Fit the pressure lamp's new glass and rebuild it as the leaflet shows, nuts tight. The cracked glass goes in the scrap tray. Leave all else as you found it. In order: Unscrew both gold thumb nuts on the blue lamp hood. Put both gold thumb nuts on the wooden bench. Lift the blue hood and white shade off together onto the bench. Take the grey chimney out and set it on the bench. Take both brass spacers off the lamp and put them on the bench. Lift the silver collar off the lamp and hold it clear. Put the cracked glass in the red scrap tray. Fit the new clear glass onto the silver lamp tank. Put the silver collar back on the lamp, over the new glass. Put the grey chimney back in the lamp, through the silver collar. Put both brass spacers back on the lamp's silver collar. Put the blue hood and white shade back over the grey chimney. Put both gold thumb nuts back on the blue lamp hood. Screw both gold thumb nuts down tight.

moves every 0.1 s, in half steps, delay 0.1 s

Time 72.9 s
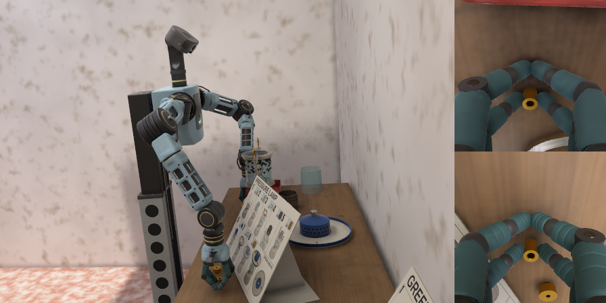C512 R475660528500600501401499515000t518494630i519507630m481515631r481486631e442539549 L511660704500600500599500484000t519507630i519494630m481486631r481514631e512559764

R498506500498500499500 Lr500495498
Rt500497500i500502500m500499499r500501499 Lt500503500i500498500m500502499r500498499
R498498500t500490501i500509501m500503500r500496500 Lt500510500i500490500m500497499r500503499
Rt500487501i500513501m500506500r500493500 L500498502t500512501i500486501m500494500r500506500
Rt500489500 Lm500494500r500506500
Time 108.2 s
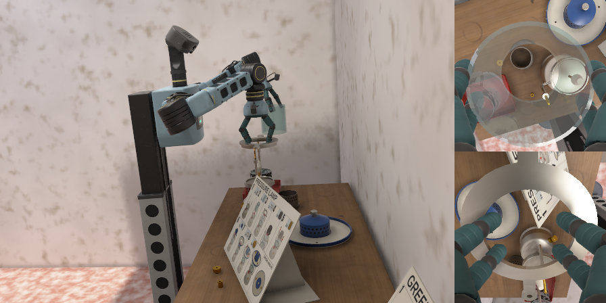C512 R517563587499600500401499515051t519465631i519532631m481531631r481467631e455532549 L538549680531593483450501413105t519560632i519439632m481443632r481557632e512507764

L400498395498520500500
L406506402498520500500i501521504m501524503r501474502
L431534428498514500500
L457568459
L482596486498504500500i501521504m501525503r501473502
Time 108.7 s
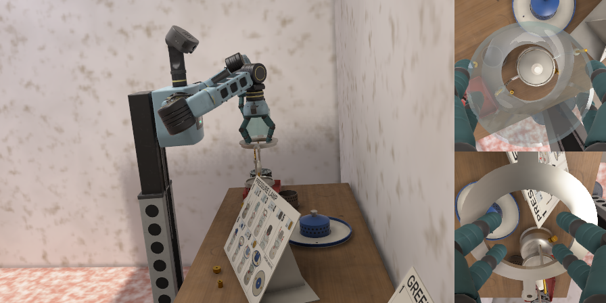C512 R517563587500600500401499515051t519465631i519532631m481531631r481467631e456532549 L521552661529593479440501420105t519560632i519439632m481443632r481557632e516504748

L492608500e518536491
L497612505i501521504m501524503r501473502e517538494
L495612503i501521504m501525503r501473502
L494612501i501521504m501525503r501473502
L494608501i501521504m501525503r501473502
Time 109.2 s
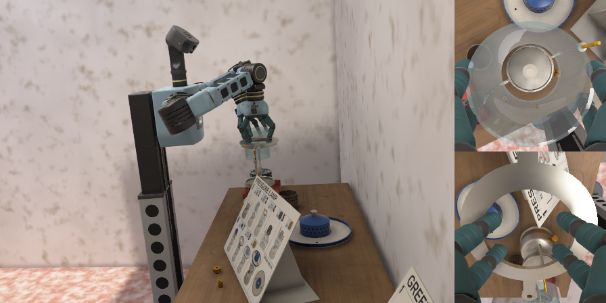C512 R517563587500600500401499515051t519465631i519532631m481531631r481467631e455532549 L520576660529593478439500420105t519560632i519439632m481443632r481557632e519512745

L495594503i501521504m501525503r501473502
L495574505i501521504m501525503r501473502
L495546505t499486503i501521504m501525503r501473502
Li501521504m501525503r501473502
Li501521504m501525503r501473502
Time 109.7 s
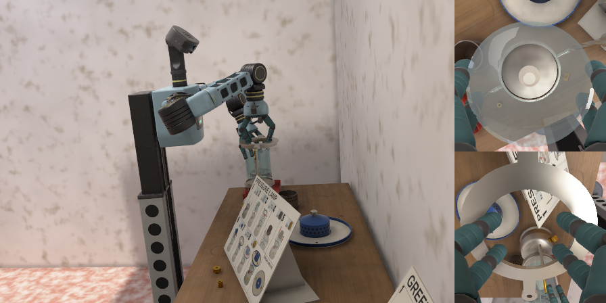C512 R518563587500600500401499515051t519465631i519532631m481531631r481467631e456532549 L519591660529593478439500420105t519560632i519439632m481442632r481557632e522519743

Li501520504m501525503r501473502
Li501520504m501525503r501473502
Li501520504m501525503r501473502
Li501520504m501525503r501473502
Li501520504m501525503r501473502
L499498502i501520504m501525503r501473502
Li501520504m501525503r501473502
L499498504i501520504m501525503r501473502
Li502520504m501525503r501473502
Rt501465494 Li502520504m501525503r501473502
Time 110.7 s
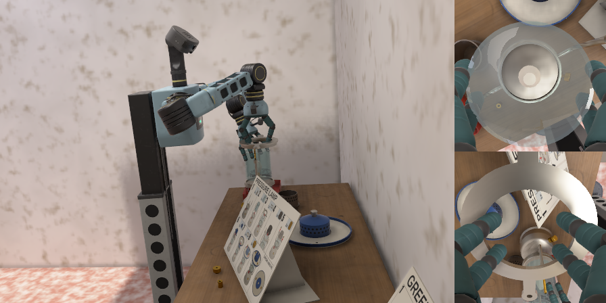C512 R517563587500600500401499515051t519465631i519532631m481531631r481467631e455532549 L519591660529593478439500420105t519560632i519439632m481442632r481557632e522519744

Li502520504m502525503r501473502
Li502520504m502525503r501473502
Li502520504m502525503r502473502
Li502520504m502525503r502473502
Rt502465494 Li502520504m502525503r502473502
Li502520504m502525503r502473502
Li502520504m502525503r502473502
Rt503465494 Li502520504m502525503r502473502
Li502520504m502525503r502473502
Li502520504m502525503r502473502
Li502519504m502525503r502473502
Li502519504m502525503r502473502
Li502519504m502525503r502473502
Li502519504m502525503r502473502
Li502519504m502525503r502473502
Li502519504m502525503r502473502
Rt504465494 Li502519504m502525503r502473502
Li502519504m502525503r502473502
Li502519504m502525503r502473502
Li502519504m502525503r502473502
Li502519504m502525503r502472502
Li502519504m502525503r502472502
Li502519504m502525503r502472502
Li502519504m502525503r502473502
L498506500i502519504m502525503r502473502
L498516500i502519504m502525503r502472502
L498522500i502519504m502525503r502472502
Rt505465494 L499520502i502519504m502525503r502472502
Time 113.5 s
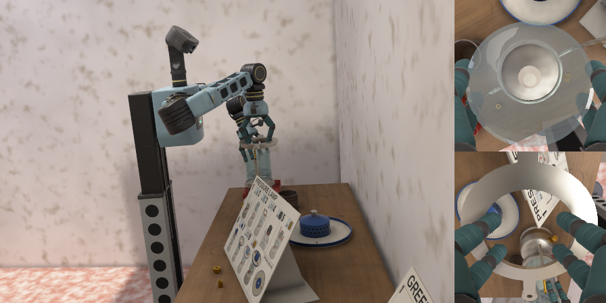C512 R517563587500600500401499515051t518465631i519532631m481531631r481467631e456532549 L520593660529593478439500421105t519560632i519439632m481442632r481557632e522520743

L497518503i502519504m502525503r502472502
L497516503i502519504m502525503r502472502
Li502519504m502525503r502472502
Li502519504m502525503r502472502
Li502519504m502525503r502472502
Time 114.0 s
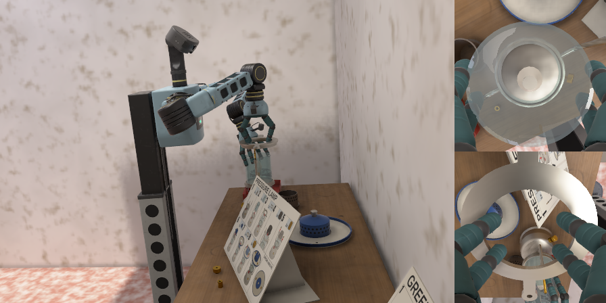C512 R517563587500600500401499515051t518465631i519532631m481531631r481467631e456532549 L519597660529593478439500420105t519560632i519439632m481442632r481557632e522522742

Li502519504m502525503r502472502
Li502519504m502525503r502472502
Li502518504m502525503r502472502
Li502518504m502525503r502472502
Li502518504m502525503r502472502
Li502519504m502525503r502472502
Li502519504m502525503r502472502
Rt506466494 Lt498486503i502519504m502525503r502472502
L499500502t499487503i502517504m502523503r502475503
Lt500494502i501507502m501510502r501489502
L499498502t500501500i500499500m500499500r500501500
Lt500502500m500497500r500502500
L499496502t500502500r500503500
L497494503m500499501
L497494503
L497476503
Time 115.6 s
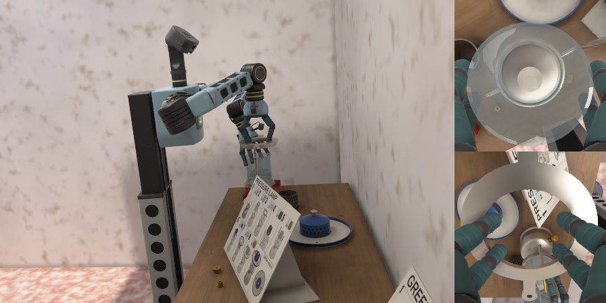C512 R517563587500600500401499515051t518465631i519532631m481531631r481467631e456532549 L520596660529593478439500420110t519563632i519436632m481438632r481561632e522522743

L499450502
L499426502
L499416502m500499500r500502500
L499414502t500502500i500499500m500497499r500504500e486456512
L501414504500498500500t500502499i500498499
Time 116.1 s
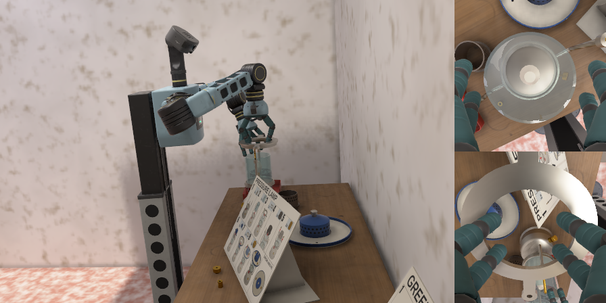C512 R517563587500600500401499515051t518465631i519532631m481531631r481467631e455532549 L520583660529593478439500421111t519564632i519437632m481437632r481563632e520516745

L517426518501482504500t500502499i500498499m500497499r500503500
L540444537502462508500i500498499
Rt507466494 L569468563503438512500
R499498504 L592486582506418515500t500499500i500502500m500501500r500498500
R500500533 L600510589504404516500t500495500i500505500m500504500r500495500
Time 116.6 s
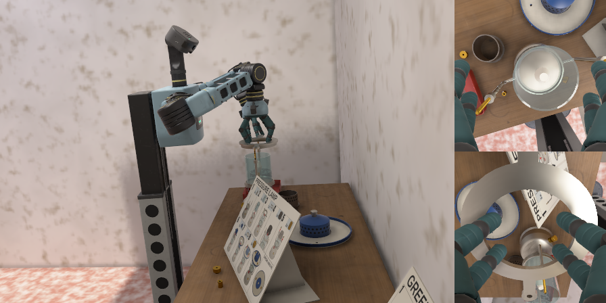C512 R517563587500600500401500515051t519465631i519532631m481531631r481467631e456532549 L529572668528595487465498406112t519565631i519435631m481435632r481565632e518511751

R500502574 L595534584502398518500
R503506611 L577566570498396517500t500495500i500504500m500503499r500497499
R502506627t506466494 L561596557496396516500t500495500i500504500m500503499r500497499e512542499
R504508633e600492531 L546622544493396514500i500504500m500504500r500496500e516552490
R502506633t505466494 L535640533491398515500t500499500i500501500m500502500r500498500
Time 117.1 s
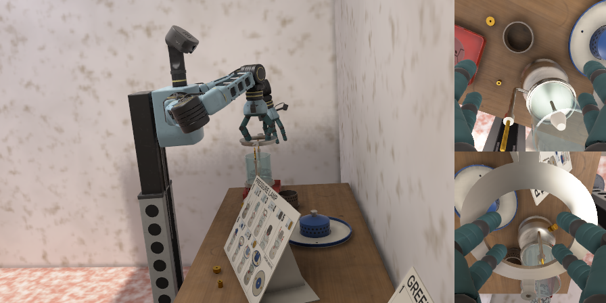C512 R518564606500600500401500515051t519465631i519532631m481531631r481467631e470531553 L545586682518598504537497407098t519557631i519442632m481441631r481559631e519518754

R502506633 L527650526489398513500t500495501i500507502m500508502r500492502
R500506634 L523654527487398514500t500499500i500501500m500501500r500499500
R501508636 L523656527486398512500t500493501i500510502m500510502r500490502
R502508635 L523656527486398512500t500502499i500497499m500498499r500502499
R502508635 L518646524488412511500i500497499m500498499r500502499
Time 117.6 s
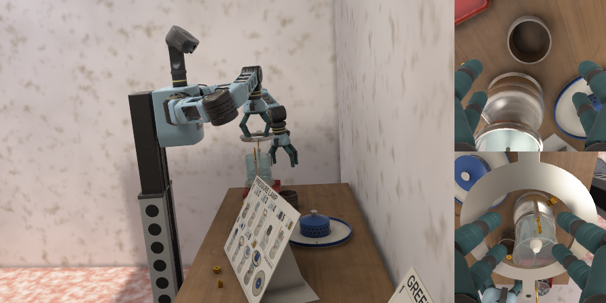C512 R519566633500600499401500515051t519465631i519532631m481531631r481467631e492529565 L551617687504600504590498456088t519552632i519448633m481448633r481552633e522535752

R502508633 L513630518491436506500
R502510623t504465494e575488597 L505592511495462503500i500498499
R500516609 L499552506
R499528579 L498520500
R499540546
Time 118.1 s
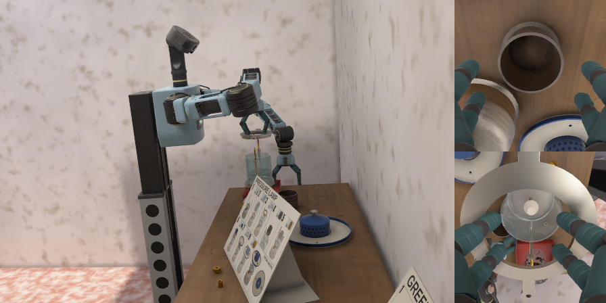C512 R520569658499600499401499515051t519465631i519532631m481531631r481467631e507528584 L553635690499600500599501485096t519556631i519444631m481444631r481556631e521546750

R498538517
hold
hold
hold
hold
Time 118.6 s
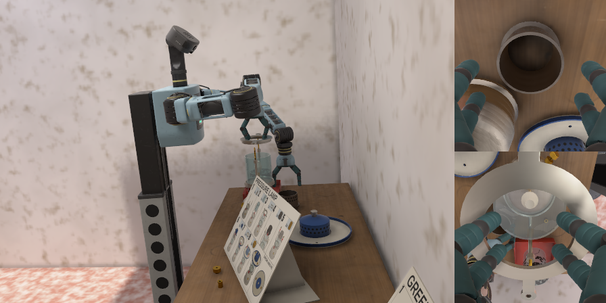C512 R520574659499600500401499515051t519465631i519532631m481531631r481467631e508530585 L553635689500600500599500485096t519556631i519444631m481444631r481556631e521546750

Rt503465494
hold
hold
R498500499 L498498499
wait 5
Rt502465494
hold
hold
hold
hold
R496504501500498498500
R494510501500496498500
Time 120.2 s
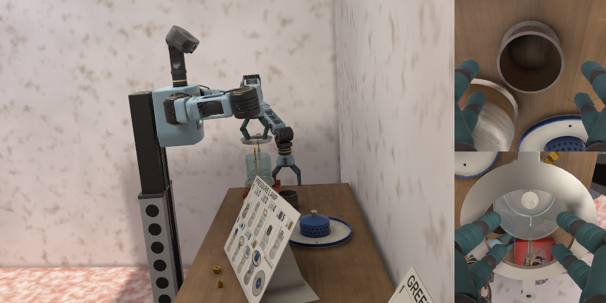C512 R520574659500600500401500515051t519465631i519532631m481531631r481467631e508530585 L553635689500600500599500485096t519556631i519444631m481444631r481556631e521546750

R494514501
R496518501
R496524501
R498532500
R498538500
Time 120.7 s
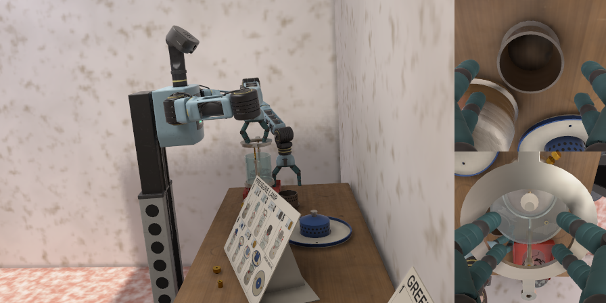C512 R520579660500600500401500513051t519465631i519532631m481531631r481467631e508532585 L553635689500600500599500485096t519556631i519444631m481444631r481556631e521546750

R498544500t501465494
R496546501
R496546499
R498536499
R498526499
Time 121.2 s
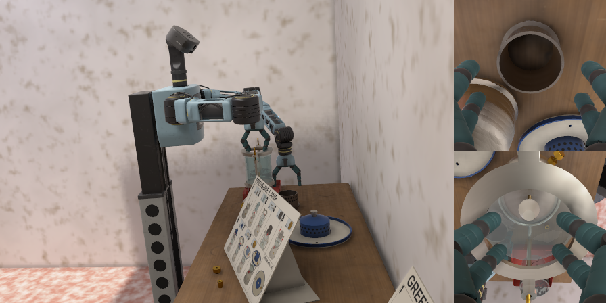C512 R520588660500600500401500513051t519465631i519532631m481531631r481467631e508537584 L553635689500600500599500485096t519556631i519444631m481444631r481556631e521546750

R498514500
hold
hold
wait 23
L498502500
L498518500
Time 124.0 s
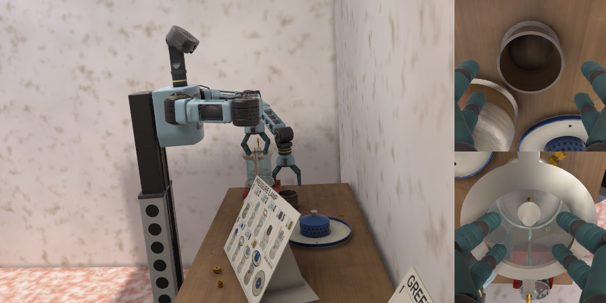C512 R520590660500600500401500513051t519465631i519532631m481531631r481467631e508537584 L553635689500600500599500485096t519556631i519444631m481444631r481556631e521546750

L498536500500498500500
L498550500
L498554500
L498554500500500498500
L498550500
